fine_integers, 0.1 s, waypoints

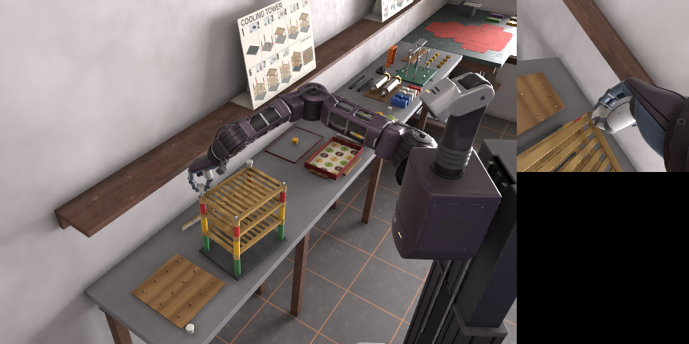R 628 -195 270, 0 0 -100, 97 -24 0, 10, tips 12 27 104, 20 50 105, 5 50 105, -8 36 47, -18 35 43. Base. Camera 431 783 1090, 3 -79 -61, -100 -4 1
62786,-19470,27044,24704,19388,26,1028,1190,2680,10385,1971,4962,10531,503,4974,10513,-842,3584,4657,-1836,3473,4269,0,0,0

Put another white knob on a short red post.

62831,-19372,26666,24629,19551,48,0,1204,3663,10096,1839,4335,10328,497,4520,10308,-859,3519,4718,-1809,3472,4271,-5,5,1
